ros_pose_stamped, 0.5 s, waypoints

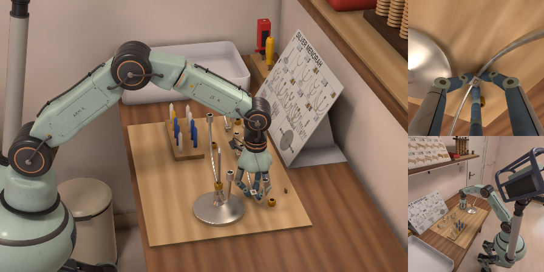R 543 -158 28, 0 0 -100, 100 -5 0, 22, tips 0 -16 147, 17 10 147, -18 11 147. Base. Camera 26 -1601 1201, 21 81 -54, 97 -25 0
pose: {position: {x: 0.5431, y: -0.1579, z: 0.0280}, orientation: {x: 0.726, y: 0.688, z: 0.000, w: 0.000}}
gripper: {position: 0.0221}
thumb: {thumb_x: 0.0000, thumb_y: -0.0164, thumb_z: 0.1471}
index: {index_x: 0.0172, index_y: 0.0103, index_z: 0.1471}
middle: {middle_x: -0.0179, middle_y: 0.0105, middle_z: 0.1470}
base: {forward: 0.0000, left: 0.0000, turn_left: 0.000}

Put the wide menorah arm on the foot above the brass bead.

pose: {position: {x: 0.5431, y: -0.1580, z: 0.0305}, orientation: {x: 0.726, y: 0.688, z: 0.000, w: 0.000}}
gripper: {position: 0.0039}
thumb: {thumb_x: 0.0000, thumb_y: 0.0001, thumb_z: 0.1379}
index: {index_x: -0.0043, index_y: -0.0017, index_z: 0.1341}
middle: {middle_x: 0.0060, middle_y: -0.0029, middle_z: 0.1335}
